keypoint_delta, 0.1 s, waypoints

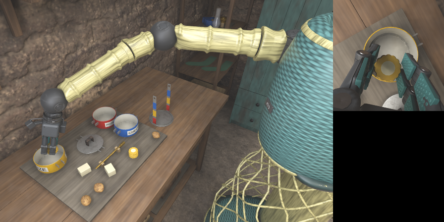R -444 702 612, -31 95 -7, -20 1 98, 41. Base. Camera 824, 3 63 77, 100 -4 0

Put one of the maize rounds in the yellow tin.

R498501499498500506500500496 B501500500
